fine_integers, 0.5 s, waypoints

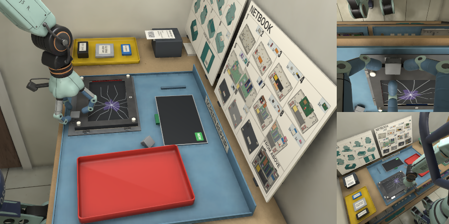R 263 121 33, 9 -1 -100, 59 80 4, 44, tips 0 -30 132, 26 15 133, -26 15 132. Base. Camera 297 -645 662, 25 73 -64, 96 -28 6
26276,12146,3293,9589,29017,291,4395,0,-3023,13248,2579,1460,13254,-2618,1479,13246,0,0,0

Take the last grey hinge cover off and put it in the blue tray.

26312,12097,2443,9591,29025,325,3404,0,-2365,13247,2179,1260,13254,-2218,1279,13246,-7,0,0
